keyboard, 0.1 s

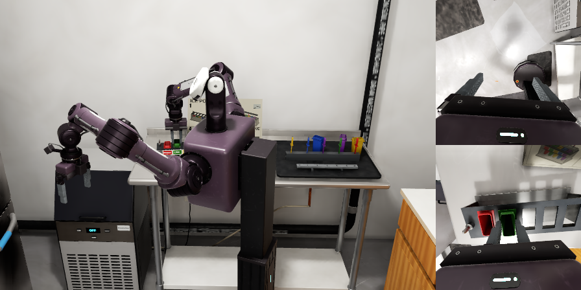R -212 937 2054, 0 100 2, 99 0 11, 29. L -485 775 1282, -2 100 -2, 40 3 92, 110. Base. Camera 1067, 0 42 91, 100 0 0

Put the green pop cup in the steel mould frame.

R> f1 z15
